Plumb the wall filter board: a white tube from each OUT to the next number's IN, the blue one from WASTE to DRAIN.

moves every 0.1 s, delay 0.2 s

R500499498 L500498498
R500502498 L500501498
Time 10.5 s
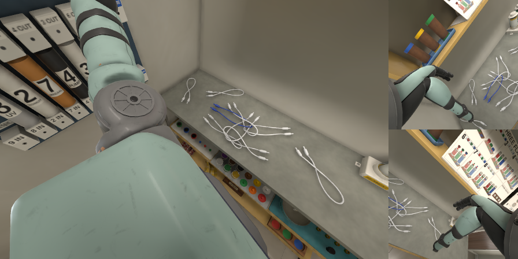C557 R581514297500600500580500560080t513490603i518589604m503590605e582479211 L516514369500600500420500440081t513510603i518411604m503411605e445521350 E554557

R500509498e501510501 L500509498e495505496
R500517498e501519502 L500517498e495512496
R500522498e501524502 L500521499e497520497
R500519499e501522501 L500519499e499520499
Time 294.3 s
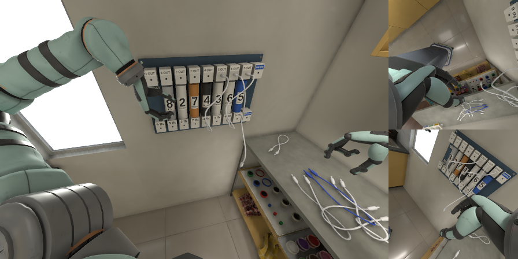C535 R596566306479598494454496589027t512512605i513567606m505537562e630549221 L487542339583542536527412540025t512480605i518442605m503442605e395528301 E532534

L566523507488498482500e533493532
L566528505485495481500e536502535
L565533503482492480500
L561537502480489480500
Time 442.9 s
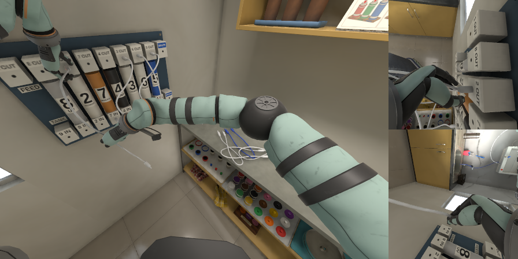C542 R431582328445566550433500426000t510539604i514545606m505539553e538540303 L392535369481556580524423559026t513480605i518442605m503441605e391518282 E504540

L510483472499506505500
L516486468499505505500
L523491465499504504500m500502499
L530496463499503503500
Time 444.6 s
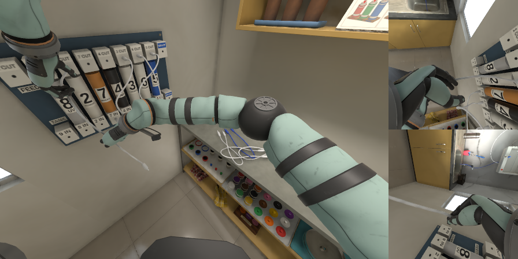C541 R430583328445566550433500426000t510539604i514545606m505539553e538540303 L419533335486557581543430557025t513480605i518442605m503442605e385513269 E504540

Rt503496499i500500498m500500504
Rt503481500i499514499m500498508
Rt503478500i498518500m500500505
Rm500500503
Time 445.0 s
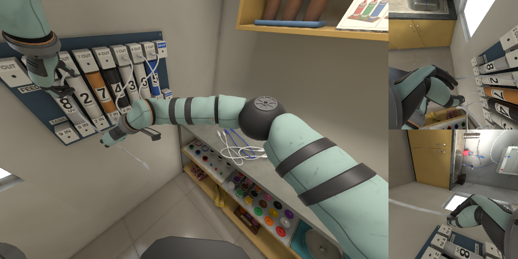C541 R430583328445566550433500426000t511537604i514544605m505538555e538540303 L419533335486557581543430557025t513480605i518442605m503442605e385513269 E504540

Rt500491500i499507500m500500502
Rt500498500i500501500m500500502
hold
Rm500500501
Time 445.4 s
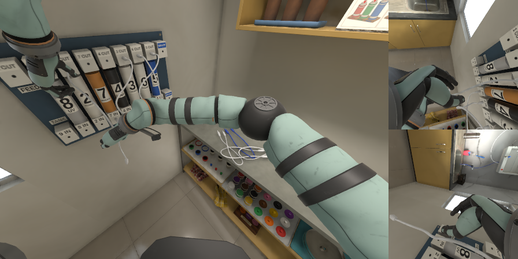C541 R430583328445566550433500426019t513518604i513561605m505537560e538540303 L419533335486557581543430557025t513480605i518442605m503442605e385513269 E504540

R502497498t500498500i500502500
R507492493t500494500i500506500
R513486489
R517483489
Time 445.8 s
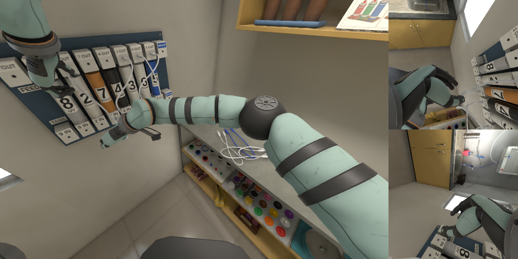C541 R431582327445566550433500426020t513517605i513562605m505537562e538540303 L419533335486557581543430557025t513480605i518442605m503442605e385513269 E504540

R521484492i500501500
R525489499
R529494507
R534498513
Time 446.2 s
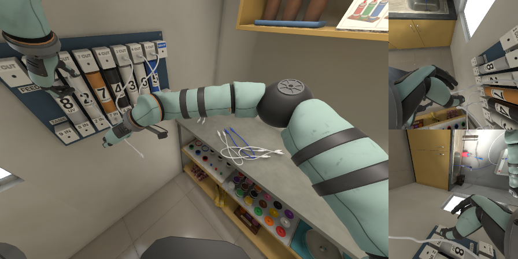C541 R439576324445566551433500426027t513512604i513567605m505537562e546532304 L419533335486557581543430557025t513480605i518442605m503442605e385513269 E504540

R538499517
R540499518
R540500518 L501498498
R540499517
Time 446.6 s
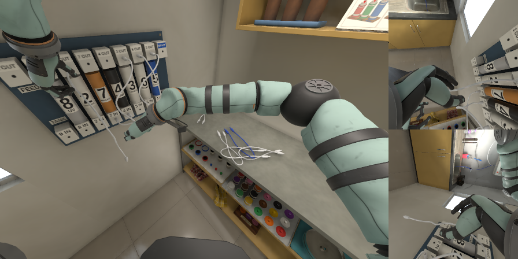C541 R454575331445566550433500426027t513512604i513567605m505537562e559533306 L419533335486557581543430557025t513480605i518442605m503442605e385513269 E504540

R540499517
R539500518
R539500518
R539499518
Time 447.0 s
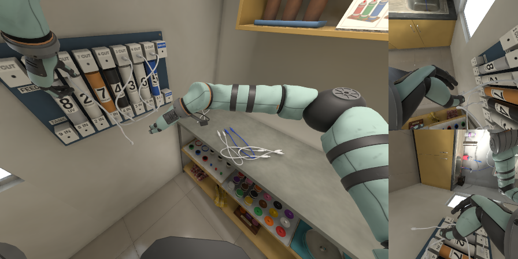C541 R471576339444566550433500426027t513512604i513567605m505537562e574537306 L419533335486557581543430557025t513480605i518442605m503442605e385513269 E504540

R539499518
R540500518
R537500517
R522499509
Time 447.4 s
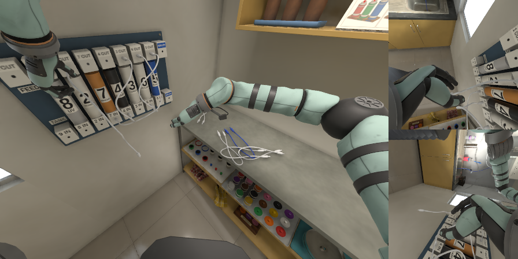C541 R488576348444566550433500426027t513512604i513567605m505537562e585541304 L419533335486557581543430557025t513480605i518442605m503442605e385513268 E504540

R507498502
R501498499500500500500
hold
hold
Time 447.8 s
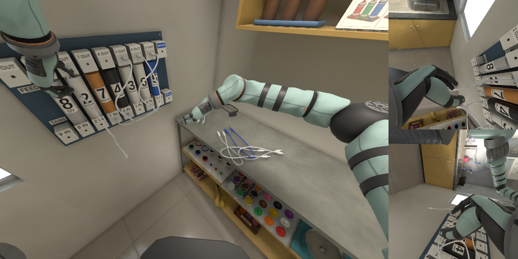C541 R496576352444566550433500426027t513512604i513567605m505537562e590542302 L418533335486557581543430557025t513480605i518442605m503442605e384513268 E504540

hold
hold
hold
hold
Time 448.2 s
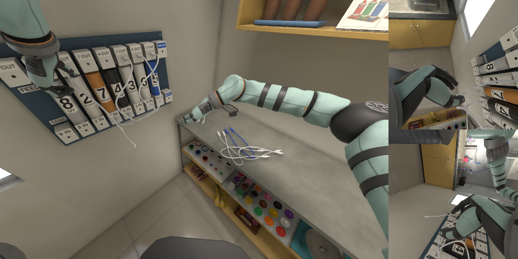C541 R496576352444566550433500426027t513512604i513567605m505537562e590542302 L419533335486557581543430557025t513480605i518442605m503442605e385513268 E504540

hold
hold
hold
hold
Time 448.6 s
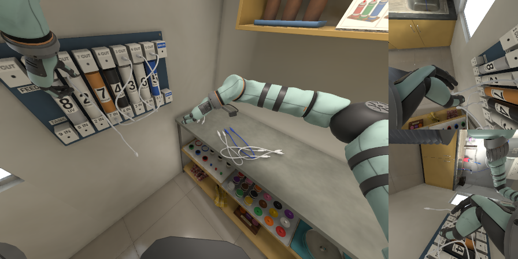C541 R496576352444566550433500426027t513512604i513567605m505537562e590542302 L419533335486557581543430557025t513480605i518442605m503442605e385513268 E504540

hold
hold
hold
hold
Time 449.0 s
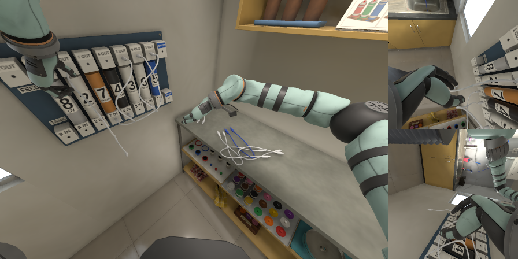C541 R496576352444566550433500426027t513512604i513567605m505537562e590542302 L419533335486557581543430557025t513480605i518442605m503442605e385513268 E504540

hold
hold
hold
hold
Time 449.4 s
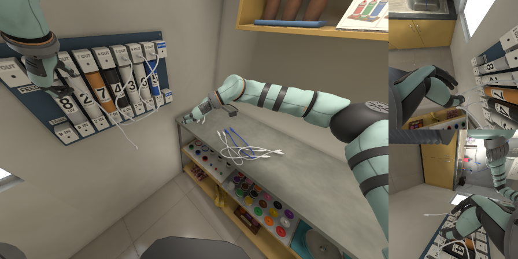C541 R496576352444566550433500426027t513512604i513567605m505537562e590542302 L419533335486557581543430557025t513480605i518442605m503442605e385513268 E504540

hold
hold
hold
hold
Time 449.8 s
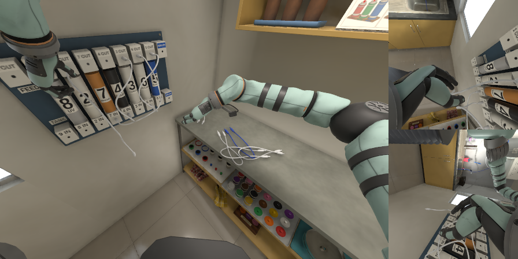C541 R496576352444566550433500426027t513512604i513567605m505537562e590542302 L419533335486557581543430557025t513480605i518442605m503442605e385513268 E504540

hold
hold
hold
hold
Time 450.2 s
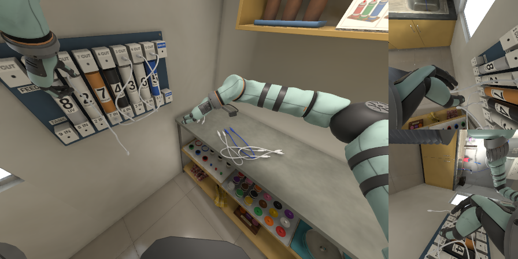C541 R496576352444566550433500426027t513512604i513567605m505537562e590542302 L419533335486557581543430557025t513480605i518442605m503442605e385513268 E504540

hold
hold
hold
hold
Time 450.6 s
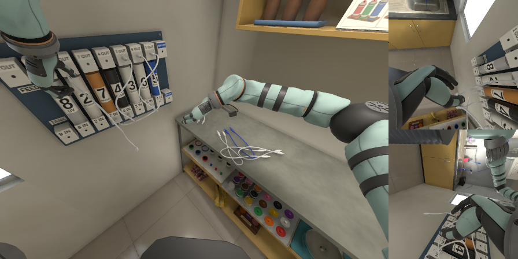C541 R496576352444566550433500426027t513512604i513567605m505537562e590542302 L419533335486557581543430557025t513480605i518442605m503442605e385513268 E504540

hold
hold
hold
hold
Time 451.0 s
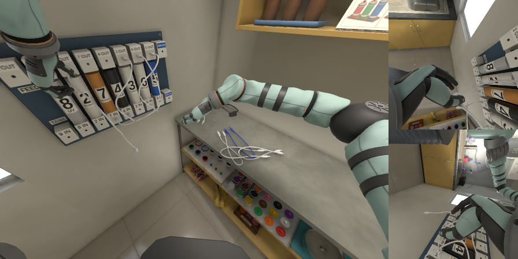C541 R496576352444566550433500426027t513512604i513567605m505537562e590542302 L419533335486557581543430557025t513480605i518442605m503442605e385513268 E504540

hold
hold
hold
hold
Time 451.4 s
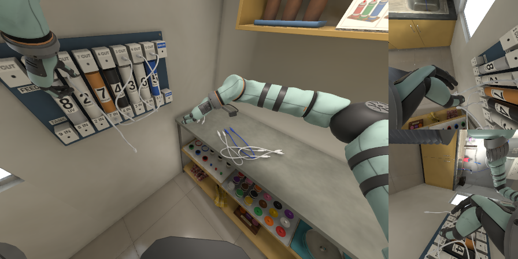C541 R496576352444566550433500426027t513512604i513567605m505537562e590542302 L419533335486557581543430557025t513480605i518442605m503442605e385513268 E504540

hold
hold
hold
hold
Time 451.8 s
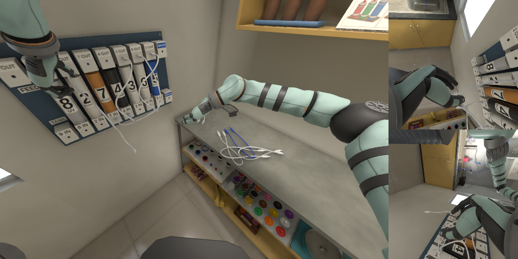C541 R496576352444566550433500426027t513512604i513567605m505537562e590542302 L419533335486557581543430557025t513480605i518442605m503442605e385513268 E504540

hold
hold
hold
hold
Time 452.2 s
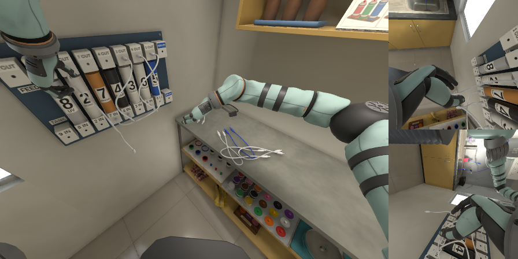C541 R496576352444566550433500426027t513512604i513567605m505537562e590542302 L419533335486557581543430557025t513480605i518442605m503442605e385513268 E504540

hold
hold
hold
hold
B503496492
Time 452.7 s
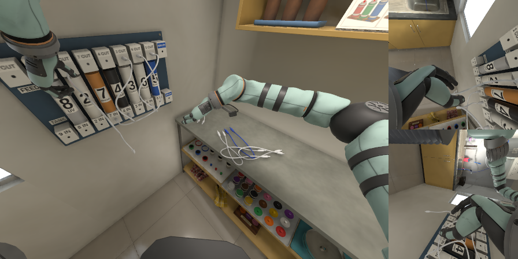C541 R496576352444566550433500426027t513512604i513567605m505537562e590542302 L419533335486557581543430557025t513480605i518442605m503442605e385513268 E504540

B509488476
B515479460
B519473447
B522468439
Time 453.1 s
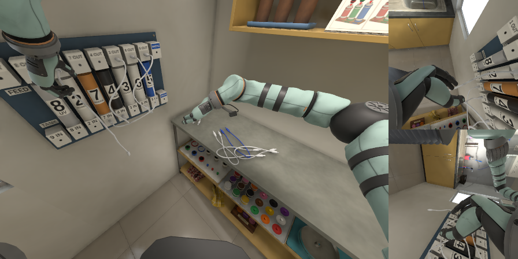C541 R497576353445567550433501426027t513512604i513567605m505537562e591542304 L419533335487557581543429556025t513480605i518442605m503442605e386513268 E504540

B523466436
R500498497 B522468439
B519473447
B514480460
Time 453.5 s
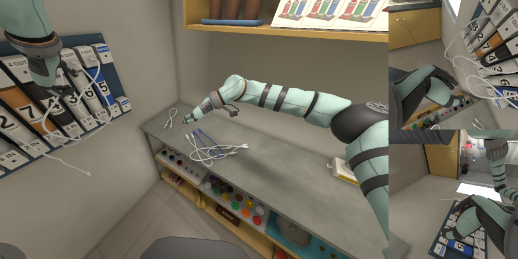C542 R496577352444566550433499426027t513512604i513567605m505537562e586542301 L419533335486557581543430557025t513480605i518442605m503442605e382512263 E504540

B508488476
hold
hold
hold
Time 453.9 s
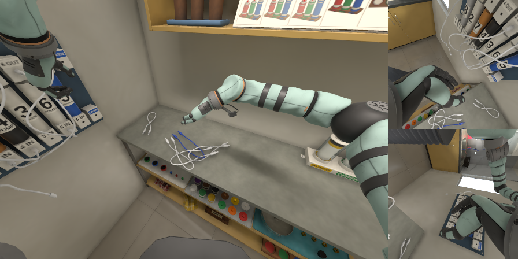C542 R495576351444566550433500426027t513512604i513567605m505537562e588542301 L418532334486557581543430557025t513480605i518442605m503442605e382513266 E504540

hold
hold
hold
hold
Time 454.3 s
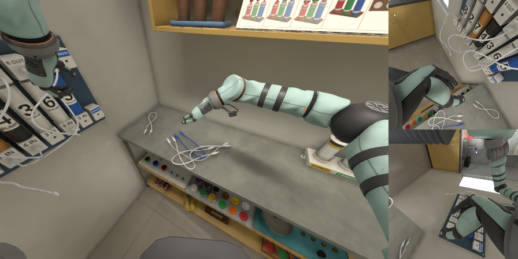C541 R496576352445566550433500426027t513512604i513567605m505537562e591542302 L419533335486557581543430557025t513480605i518442605m503442605e386513269 E504540

hold
hold
hold
E505500
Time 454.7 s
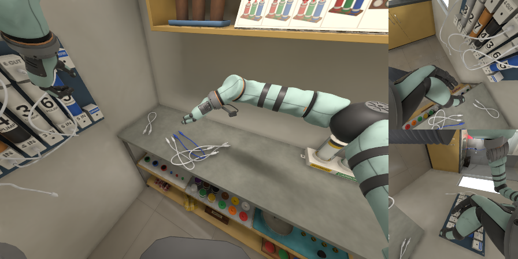C542 R496576352444566550433500426027t513512604i513567605m505537562e589542302 L418533334486557581543430557025t513480605i518442605m503442605e384513268 E504540

E524500
E548500
E562500
E555500
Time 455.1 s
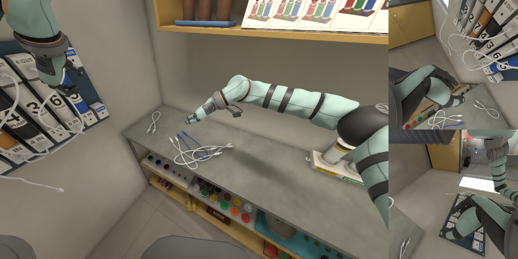C541 R503576352447566553429500429027t513512604i513567605m505537562e594542297 L424533339491557582546430554025t513480605i518442605m503442605e387513275 E507540

hold
hold
hold
hold
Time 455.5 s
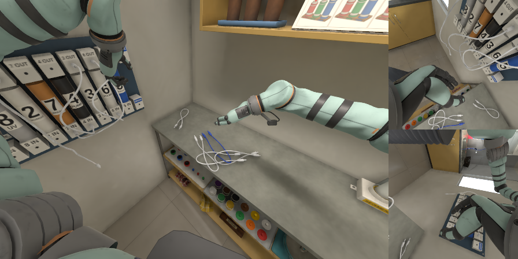C541 R529576349460566563416500446027t513512604i513567605m505537562e606542276 L450533353508557582557430543025t513480605i518442605m503442605e400513298 E519540

hold
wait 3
L501500500
L501504503500501500500
L501509506501503499500
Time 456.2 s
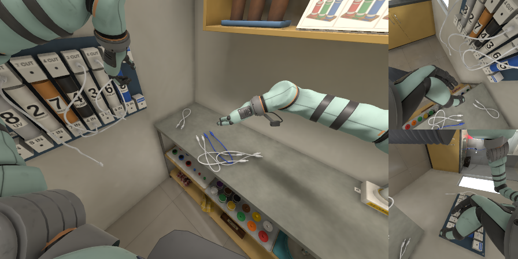C541 R530576349460566563415500447027t513512604i513567605m505537562e607542275 L451533354509557582557430543025t513480605i518442605m503442605e400513299 E520540

L502514509501504498500
L503518511501504497500
L505523512501505496500e496508501
L507527513501506494500
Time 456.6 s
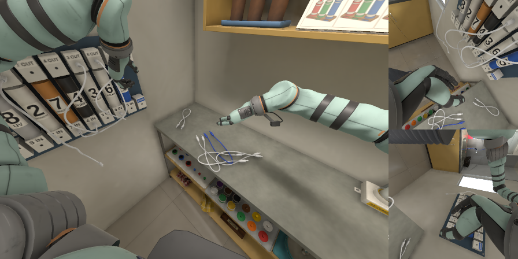C541 R530576349460566563415500447027t513512604i513567605m505537562e607542275 L452537357513556582557429540025t513480605i518442605m503442605e399516300 E520540

L509531513501506491500
L511536511500506488500
L514539508500505484500
L516541505499504481500
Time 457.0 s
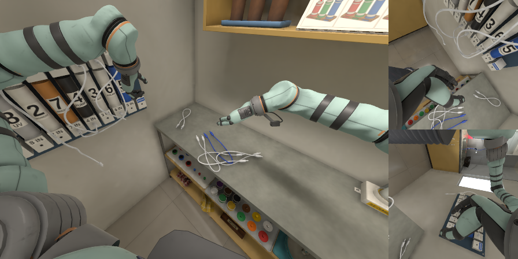C541 R530576349460566563415500447027t513512604i513567605m505537562e607542275 L455550363524553581554423535025t513480605i518442605m503442605e397521301 E520540

L517542501497503478500
L518541497496501474500
L517538493496498471500
L516534490494495468500
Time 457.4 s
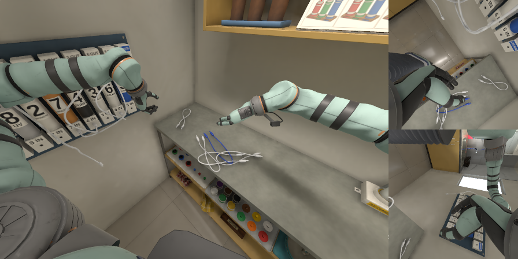C541 R530576349460566563415500447027t513512604i513567605m505537562e607542275 L462569367543546578532412534025t513480605i518442605m503442605e393528300 E520540

L513529488493492466500
L509524488492489466500
L504519489491486465500
L495518490491483466500
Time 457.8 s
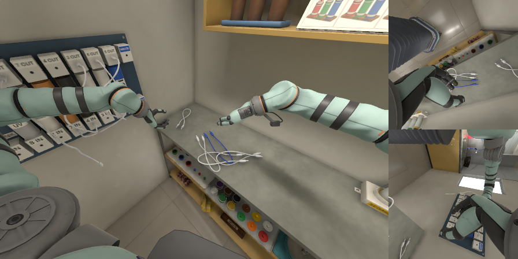C541 R530576349460566563415500447027t513512604i513567605m505537562e607542275 L470585363554526580479412543025t513480605i518442605m503442605e387535294 E520540

L481525491491479469500
L463538490489476474500
L447549483488474478500
L437551475489474482500
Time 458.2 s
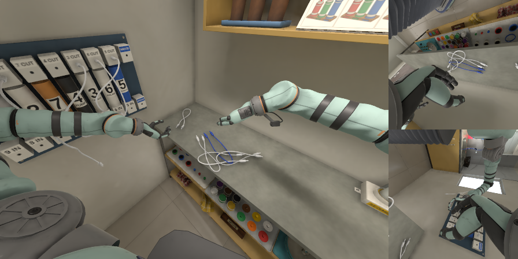C541 R530576349460566563415500447027t513512604i513567605m505537562e607542275 L466594361542515589434437541025t513480605i518442605m503442605e384536289 E520540

L434546468491475486500
L435537462494477489500
L439528457495480491500
L445519456497482493500
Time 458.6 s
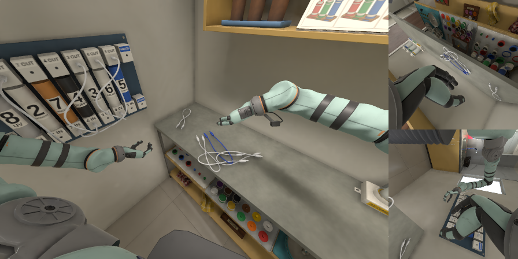C541 R530576349460566563415500447027t513512604i513567605m505537562e607542275 L438617351510523597408466518025t513480605i518442605m503442605e381537283 E520540

L452511457498485495500
L458506458499488496500
L464501462499490497500
L471498467500493498500
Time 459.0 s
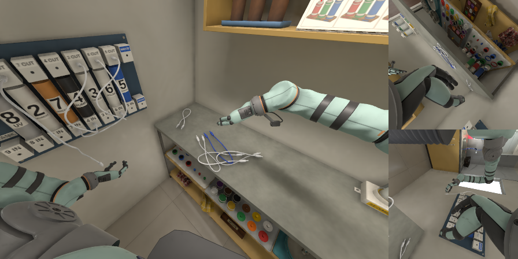C541 R530576349460566563415500447027t513512604i513567605m505537562e607543275 L412627331486529595403478493025t513480605i518442605m503442605e379536279 E520540

L479496472500495499500
L485495478500496499500
L490496485500497499500
L495497492
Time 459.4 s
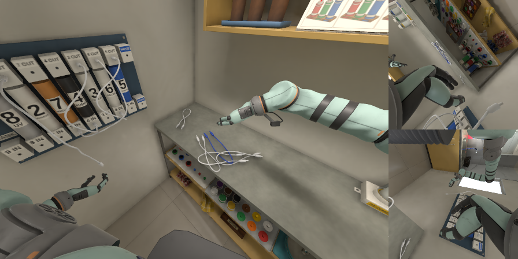C541 R531576349460566563415500447027t513512604i513567605m505537562e607543275 L398627317477531592403481482025t513480605i518442605m503442605e379534276 E520540

hold
hold
hold
hold
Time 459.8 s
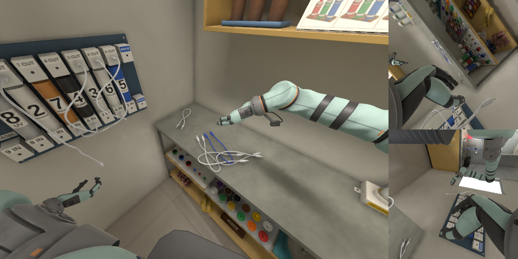C541 R530576349460566563415500447027t513512604i513567605m505537562e607543275 L395626313475531591404482479025t513480605i518442605m503442605e379534276 E520540

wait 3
L491503518
L481507536
L481508539
L485508535500500501500
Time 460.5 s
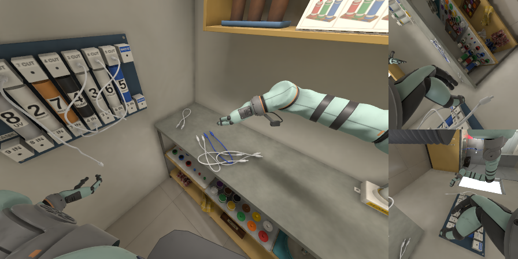C541 R530576349460566563415500447027t513512604i513567605m505537562e607543276 L392628319475531592404482479025t513480605i518442605m503442605e379534276 E520540

L490507528
L494505520
L497502513
L499501506
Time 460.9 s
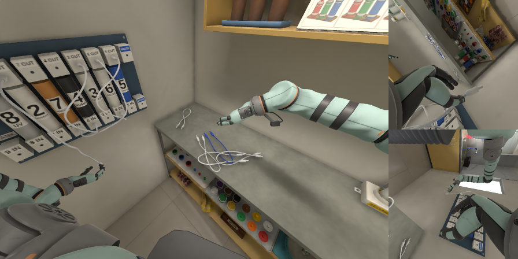C541 R531576349460566563415500447027t513512604i513567605m505537562e607542275 L386632333475531592404482480025t513480605i518442605m503442605e378539278 E520540

L500500502
hold
hold
hold
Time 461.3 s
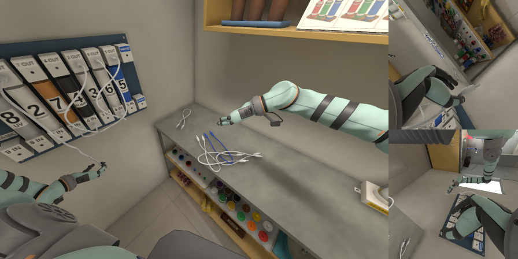C541 R531576349460566563415500447027t513512604i513567605m505537562e607543275 L385633336475531592404481480025t513480605i518442605m503442605e378541279 E520540

L499499503501500500500
L498500507
L498501508
L499501507
L500500504
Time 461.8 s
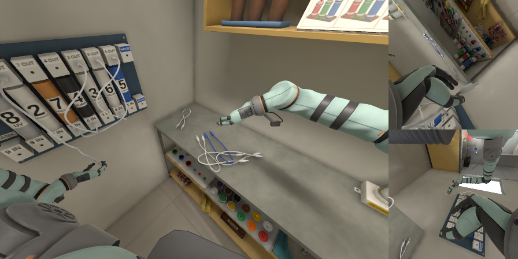C541 R531576349460566563415500447027t513512604i513567605m505537562e607543275 L385634338475530592404482480025t513480605i518442605m503442605e378542279 E520540

hold
hold
Lt500497500i500503500m500502501
Lt500494500i500506500m500504501
